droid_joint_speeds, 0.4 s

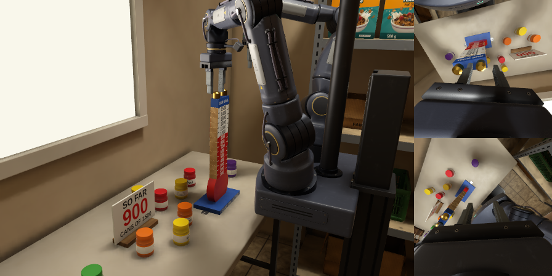R joints -25 -7 2 95 -18 100 72, 302 -199 511, 0 0 -100, -72 -70 0, 46. L joints -34 17 8 91 -17 85 -150, 362 35 443, 0 0 -100, 27 96 0, 46. Torso joints 578. Base. Camera -143 1066 626, 44 -85 -30, -89 -47 1

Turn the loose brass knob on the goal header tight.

[0.00, 0.00, 0.00, 0.00, 0.00, 0.00, 0.00, 0.58, 0.21, -0.36, -0.16, -0.01, 0.00, 0.25, 0.17, 0.58, 0.000, 0.000, 0.000, 0.000]
